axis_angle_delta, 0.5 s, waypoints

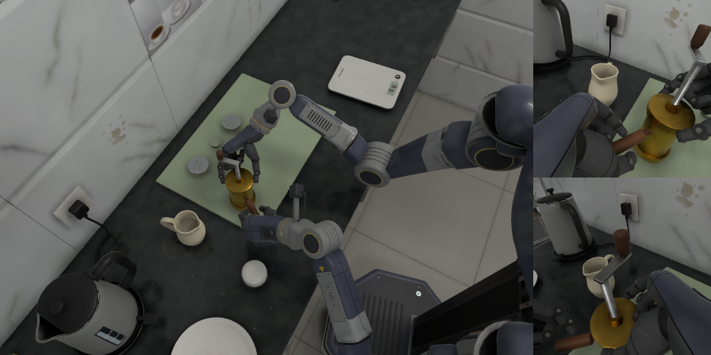R 602 -120 1020, -19 66 -73, 96 27 -1, 45, tips 14 5 125, 15 87 126, 6 44 71, -10 40 63, -21 39 57. L 542 -56 990, 34 -62 -71, -87 -48 0, 12, tips 15 -28 124, 16 -66 125, 6 -44 75, -10 -40 66, -21 -39 60. Base. Camera 379 317 1881, 16 -46 -87, -96 -27 -3

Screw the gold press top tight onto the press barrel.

right position: -0.4 0.2 -0.1; rotation: 0.00 -0.01 -1.00 48.7; gripper: 3.1; thumb: 0.2 1.4 -0.1; index: 0.1 -1.4 -0.1; middle: 0.0 0.0 -0.6; ring: 0.0 0.0 -0.4; little: 0.0 0.0 -0.3
left position: 0.0 0.0 0.0; gripper: 1.2; thumb: 0.0 0.0 0.0; index: 0.0 0.0 0.0; middle: 0.0 0.0 -0.1; ring: 0.0 0.0 0.0; little: 0.0 0.0 0.0
base: 0.0 0.0 0.0
